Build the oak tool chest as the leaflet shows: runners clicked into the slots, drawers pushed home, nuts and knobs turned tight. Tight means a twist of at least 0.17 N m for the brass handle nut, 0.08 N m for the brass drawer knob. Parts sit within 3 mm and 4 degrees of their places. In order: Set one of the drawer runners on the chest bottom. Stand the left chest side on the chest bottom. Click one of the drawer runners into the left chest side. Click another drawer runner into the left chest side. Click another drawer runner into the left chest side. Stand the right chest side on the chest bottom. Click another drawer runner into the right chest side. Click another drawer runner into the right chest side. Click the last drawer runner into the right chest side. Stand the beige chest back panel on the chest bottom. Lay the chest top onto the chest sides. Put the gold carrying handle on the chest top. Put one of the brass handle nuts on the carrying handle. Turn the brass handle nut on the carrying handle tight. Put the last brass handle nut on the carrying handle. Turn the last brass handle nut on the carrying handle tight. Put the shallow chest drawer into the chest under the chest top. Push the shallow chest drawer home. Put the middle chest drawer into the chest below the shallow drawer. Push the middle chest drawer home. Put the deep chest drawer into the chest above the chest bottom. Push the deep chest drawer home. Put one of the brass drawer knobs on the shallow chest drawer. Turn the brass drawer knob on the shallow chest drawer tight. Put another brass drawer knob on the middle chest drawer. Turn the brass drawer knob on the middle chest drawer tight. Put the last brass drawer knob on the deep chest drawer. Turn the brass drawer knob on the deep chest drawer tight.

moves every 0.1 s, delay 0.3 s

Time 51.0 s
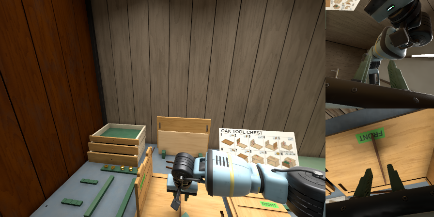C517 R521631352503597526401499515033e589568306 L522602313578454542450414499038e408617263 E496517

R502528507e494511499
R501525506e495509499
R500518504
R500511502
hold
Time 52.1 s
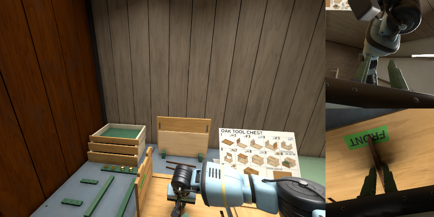C517 R522648356504597526401500515016e585575305 L522602314578454542450414499038e408617263 E496517

R500500500
hold
hold
hold
hold
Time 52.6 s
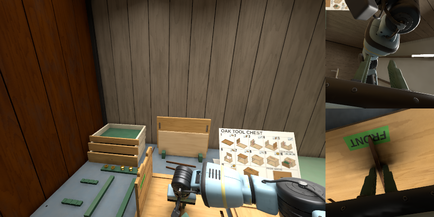C517 R523648356504597526401500515016e585576305 L522602314578454542450414499038e408617263 E496517

hold
R500497502500501500500
R499494503500501501500
R499495502
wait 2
R500500500500500500484
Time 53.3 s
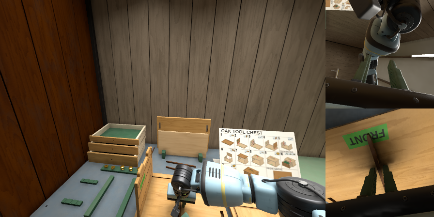C517 R522647357504597526401500516016e585575305 L522602313578454542450414499038e408617263 E496517

hold
hold
hold
hold
hold
